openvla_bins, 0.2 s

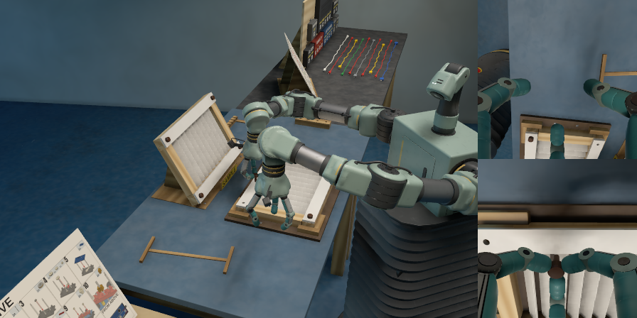R 59 62 1843, 1 87 50, 77 -32 55, 14, tips 0 -16 132, 12 7 132, -13 8 132. L 89 163 1434, 0 87 50, -96 15 -25, 68, tips 0 42 147, 37 -21 146, -36 -21 146. Base. Camera 1886, 0 -87 -50

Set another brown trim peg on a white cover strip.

114 142 103 128 128 128 0 128 128 128 128 128 128 128 128 128 128 128 128 128 128 128 123 128 128 128 128 128 128 128 128 128 128 128 128
